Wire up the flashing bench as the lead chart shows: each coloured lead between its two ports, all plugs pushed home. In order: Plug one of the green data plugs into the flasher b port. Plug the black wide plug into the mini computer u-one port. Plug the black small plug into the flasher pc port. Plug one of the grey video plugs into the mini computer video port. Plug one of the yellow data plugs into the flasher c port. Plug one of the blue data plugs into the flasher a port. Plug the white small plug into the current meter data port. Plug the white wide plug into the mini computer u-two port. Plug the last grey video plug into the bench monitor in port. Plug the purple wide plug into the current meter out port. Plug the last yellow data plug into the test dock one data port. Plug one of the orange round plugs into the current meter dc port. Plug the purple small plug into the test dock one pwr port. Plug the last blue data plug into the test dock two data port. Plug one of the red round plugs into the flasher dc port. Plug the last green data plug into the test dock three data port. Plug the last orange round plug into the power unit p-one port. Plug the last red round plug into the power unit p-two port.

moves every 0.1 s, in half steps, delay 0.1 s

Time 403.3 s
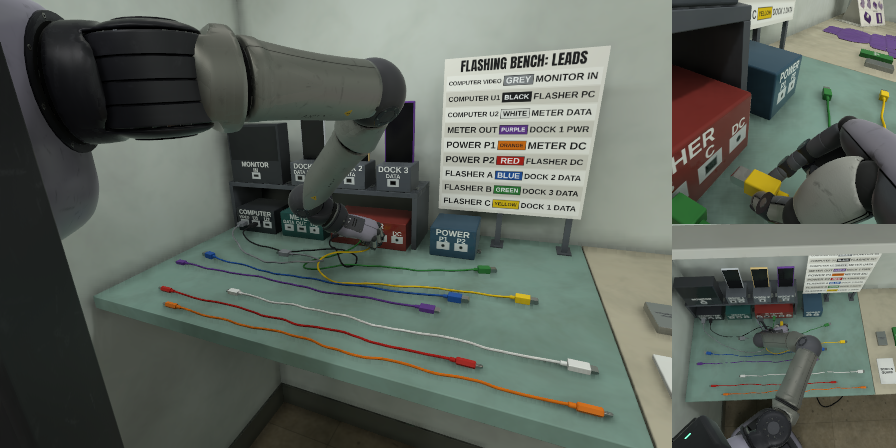C519 R522583451528577557592496460004t515528604i513551605m505538553r492536547e516501388

hold
Rt499507497
hold
hold
hold
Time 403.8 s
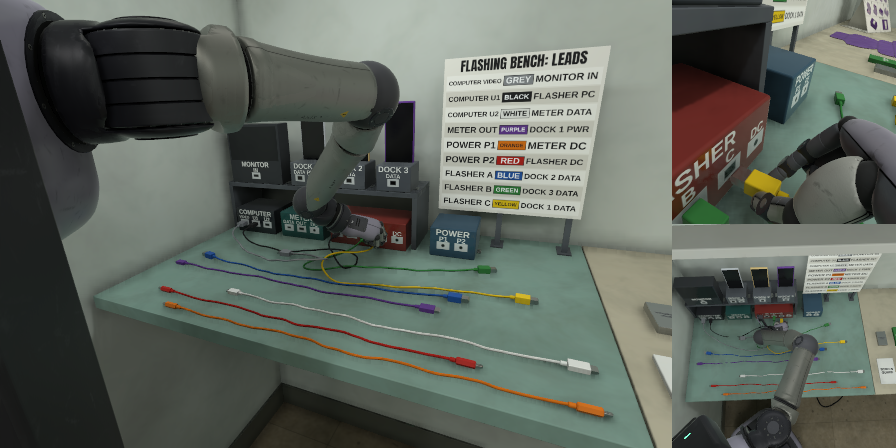C519 R523584454528577557592495462004t514528604i513551605m505538553r492536547e514502390

hold
R499496498
hold
hold
R499498498
hold
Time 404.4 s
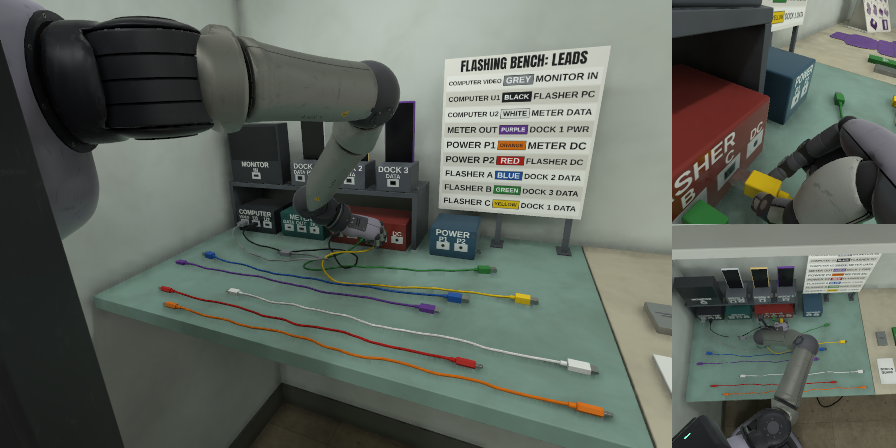C519 R523583454528577557592495462004t514527603i513551605m505538553r492536547e514502390

hold
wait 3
R501500502501506497500
R501500506503510494500
R503500510503510494500
R503500510
